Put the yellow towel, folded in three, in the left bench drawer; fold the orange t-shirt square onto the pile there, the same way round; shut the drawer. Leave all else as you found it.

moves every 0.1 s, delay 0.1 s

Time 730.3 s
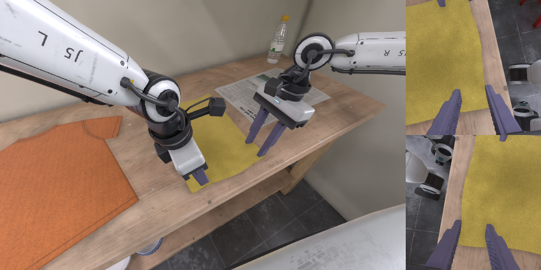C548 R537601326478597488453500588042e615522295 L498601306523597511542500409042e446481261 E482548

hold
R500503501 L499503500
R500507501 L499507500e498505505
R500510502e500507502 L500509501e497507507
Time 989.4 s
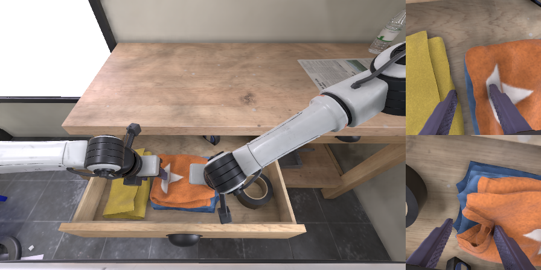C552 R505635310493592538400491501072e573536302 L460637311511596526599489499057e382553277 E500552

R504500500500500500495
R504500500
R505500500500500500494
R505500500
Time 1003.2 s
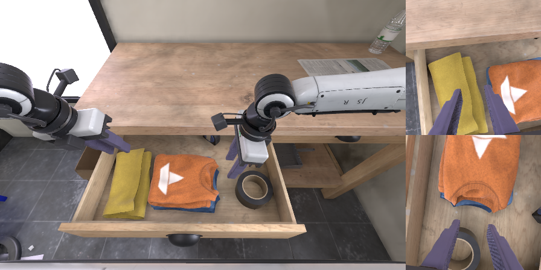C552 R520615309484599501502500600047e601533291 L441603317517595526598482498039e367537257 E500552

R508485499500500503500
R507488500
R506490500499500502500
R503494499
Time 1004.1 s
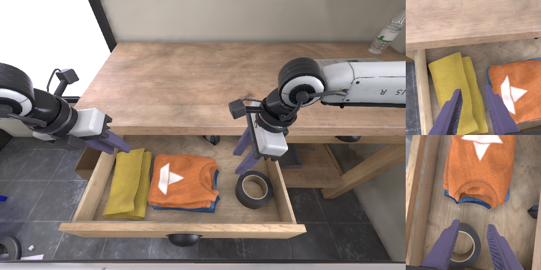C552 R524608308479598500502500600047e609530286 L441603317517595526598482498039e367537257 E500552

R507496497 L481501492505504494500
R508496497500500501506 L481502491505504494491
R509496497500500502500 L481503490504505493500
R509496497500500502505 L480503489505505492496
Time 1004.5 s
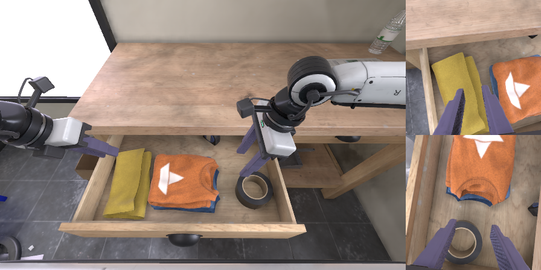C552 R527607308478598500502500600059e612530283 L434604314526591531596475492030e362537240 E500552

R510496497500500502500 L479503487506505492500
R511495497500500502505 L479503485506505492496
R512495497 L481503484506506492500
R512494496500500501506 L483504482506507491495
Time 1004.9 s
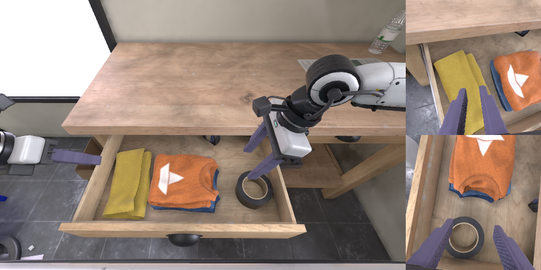C552 R532605306474597500502500600069e618530277 L425605308540584536592464482022e362535219 E500552

R512494496500500502500 L485504480507507491500
R513494496500499502506 L488504479507506491496e509504467
R513494496500500502500 L492504478507506491500
R513494496500500502506e511497483 L495504475506506491497
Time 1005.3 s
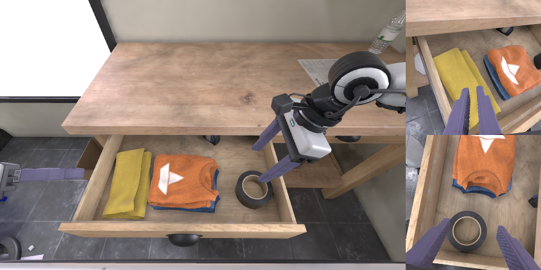C552 R537602304472596501501500600081e623530270 L418607300554574540584454470013e365534203 E500552

R514494496500500502500 L498505470504504493500
R514494496500500502507 L498506466501501495500
R514494496499500502500 L498507461499500496500
R514494495499500502506 L498508457499499496497e522501464
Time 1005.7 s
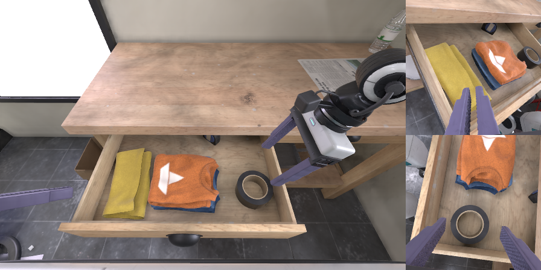C552 R543599303468595501501499600094e628530262 L416609287564565541577448463010e370535190 E500552

R513494495500500502500 L498508457499499495500e524503466
R513494495500500502506 L499508459499500495495
R513494497500500502500 L499510466499500496500e515494483
R513494497500500502505 L499511474498500496500e507492492
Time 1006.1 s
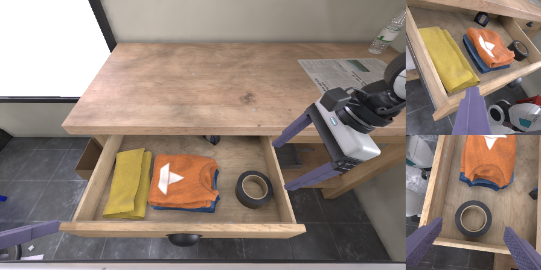C552 R549597301465594501501500600106e632531254 L415612268568560542573442464000e381536175 E500552

R513495496500500502500 L500511483498500496500e499493501
R512495496500500502505 L501512492499500497500e495497505
R512494497500500502500 L504515497e491498510
R511495496499500502505 L506517500e489497512
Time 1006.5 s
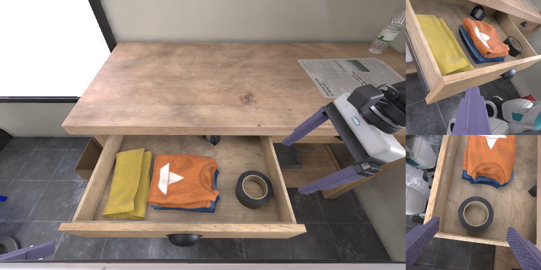C552 R555594299462592501501499600116e634532246 L415617260571557541570437466000e382533174 E500552

R510495496 L508518501
R510496497500500501503 L509520501
R509496498500500501500 L510519502
R509496498500500501503 L511519502
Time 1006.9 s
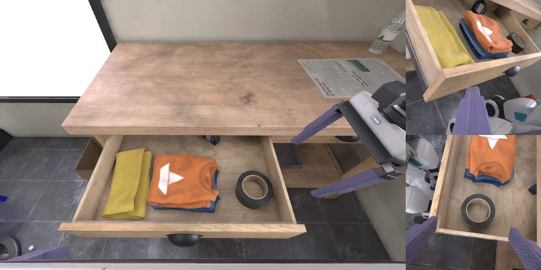C552 R560592297460591501501500600124e636533240 L419625260571557541570437466000e378535178 E500552

R508496498500500501500 L511518503
R506497498500500501500 L509516504
R504499499 L505510502
hold
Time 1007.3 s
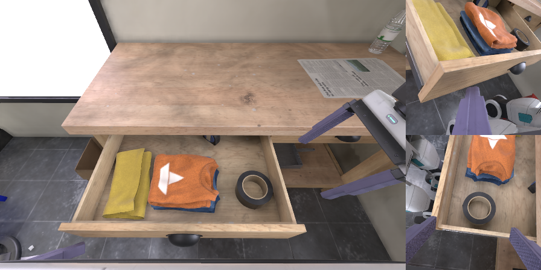C552 R563590296458591501501500600127e636534236 L423633262571557541570437466000e375540182 E500552

hold
hold
L500500502500499500500
L500500504
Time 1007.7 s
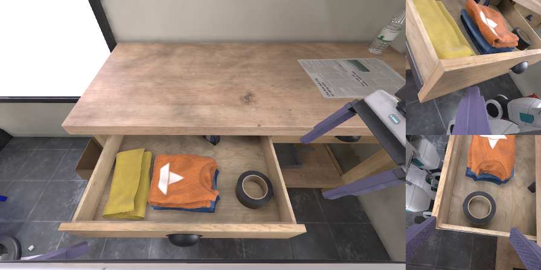C552 R563590296458591501501500600127e636534236 L424634262571557541570437466000e375541183 E500552

L501500505500499499500
L501500505
L500500506
L500500507500499499500
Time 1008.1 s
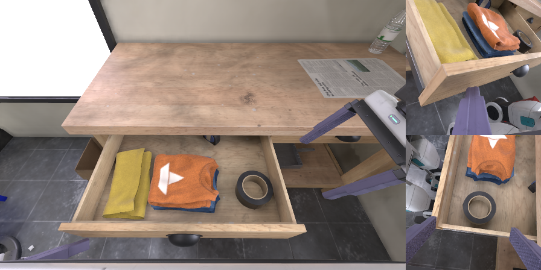C552 R563590296458591501501500600127e636534236 L424634263571556542570437467000e374541184 E500552

L501500507
L501500508500498499500
L501499510500497497500e491496514
L501499514500495496500e484487525
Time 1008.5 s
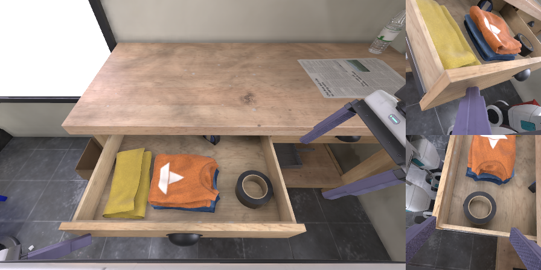C552 R563590296458591501501500600127e636534236 L424634267571555543569435469000e373542185 E500552

L502498516501494496500e483487532
R500500500 L501499516501493496500e484489534
L501500516500493496500e487494532
L501501518500493496500e488496531
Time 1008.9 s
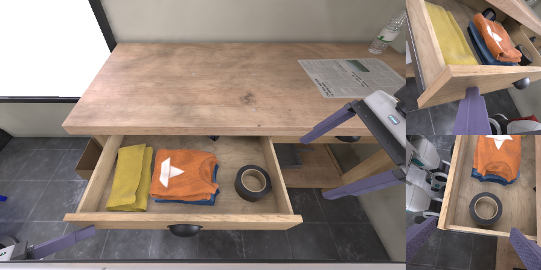C552 R563590296458591501501500600127e636534236 L425634273570550550568431475000e367537198 E500552

L501501519500493495500e490499531
L500501520500493495500e492501529
L500501521500493495500e494503527
L500501522500493495500e495504527
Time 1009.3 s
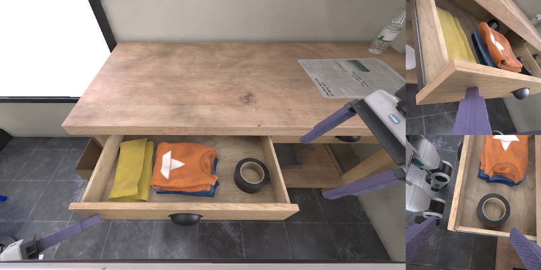C552 R563590296458591501501500600127e636534236 L425634280568545558564426482000e363537210 E500552

L500501523500493496500
L500502523500493496500
L500502523500493495500
L500502523500494495500
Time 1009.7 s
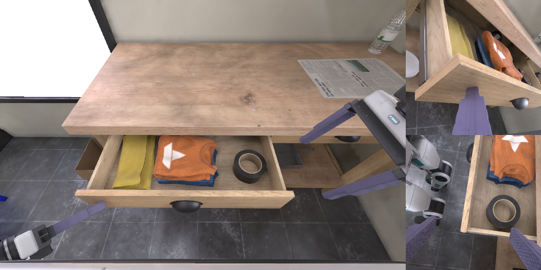C552 R563590296458591501501500600127e636534236 L425634289565541564561422488000e361539221 E500552

L500501524500494496500
L500501525500493496500
L500501525500493495500e503508518
L500501525500494495500e503511514
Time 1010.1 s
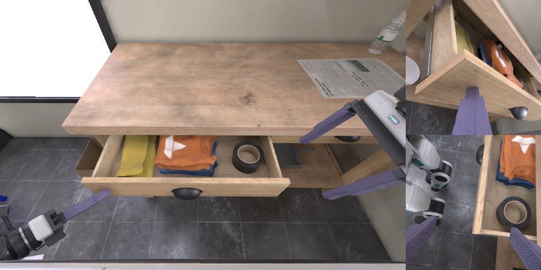C552 R563590296458591501501500600127e636534236 L425635298561536571556418494000e361542232 E500552

L501501524500494496500e502509512
L501501524500494496500e503510513
L501501524500495496500e503510511
L500501523500495496500e503510510
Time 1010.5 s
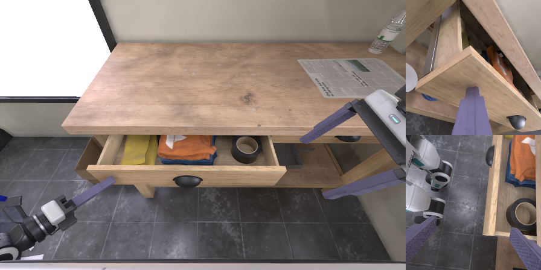C552 R563590296458591501501500600127e636534236 L426635309556532576551414499000e362546237 E500552

L500501522500495497500e503510508
L500501521500495497500e503509507
L500501519500496497500
L500501517500496498500
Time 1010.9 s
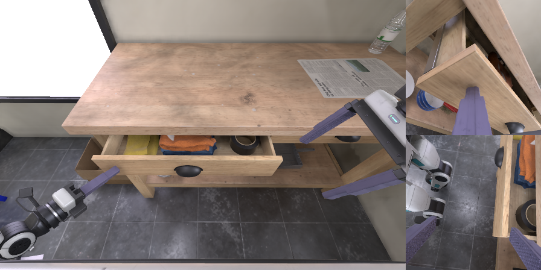C552 R563590296458591501501500600127e636534236 L426636319551528581545411502000e364550241 E500552

L500501511
hold
L500500500500500500500
L500500500
hold
L500500504500499499500
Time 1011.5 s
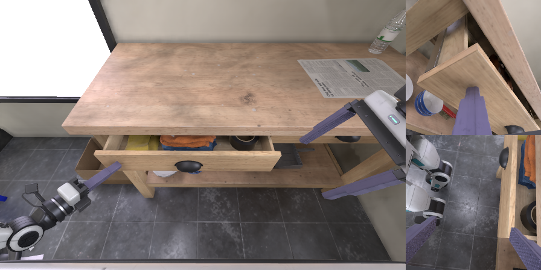C552 R563590296458591501501500600127e636534236 L426636323549527583544410503000e365552243 E500552

L501501509501497498500
L501501514501496498500
L501501516501496498500
L501501516501496497500
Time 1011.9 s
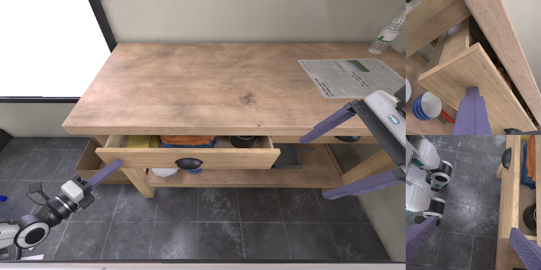C552 R563590296458591501501500600127e636534236 L426636327546525585542409504000e365554245 E500552

L501501517501496497500
L501500518502495497500
L501500519502495497500
L501500519501495497500
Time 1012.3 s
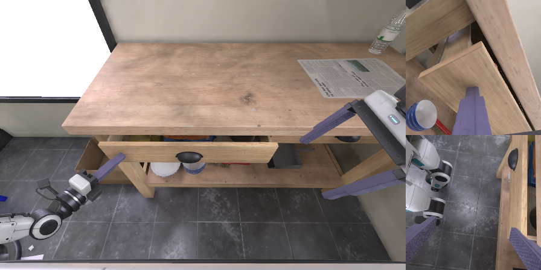C552 R563590296458591501501500600127e636534236 L426636333542522588538408505000e367557249 E500552

L501501519501494497500
L501501519502494496500
L501501519502495496500
L501501518501495497500
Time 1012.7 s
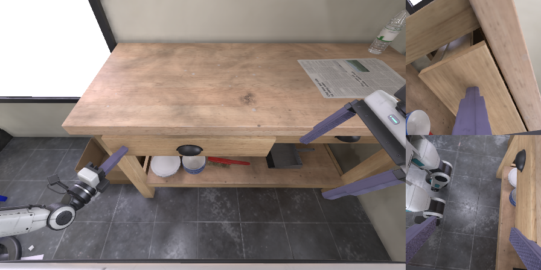C552 R563590296458591501501500600127e636534236 L427636341535516592532405505000e370562253 E500552

L501501518501495497500
L501502517501496497500e508507512
L500502517501496497500
L500502516500496497500
